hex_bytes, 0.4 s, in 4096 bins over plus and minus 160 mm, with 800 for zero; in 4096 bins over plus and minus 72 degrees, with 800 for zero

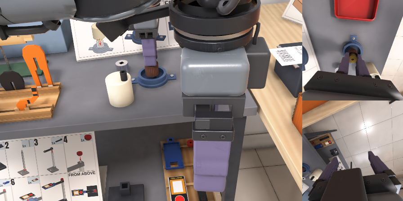R 42 230 228, 0 100 0, -12 0 -99, 94. L -30 345 635, 0 100 0, -7 0 -100, 23. Base. Camera 409, -5 60 80, 100 8 0

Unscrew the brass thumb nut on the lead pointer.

8008008008008008000007FD8077F78048002BFFFA800800800
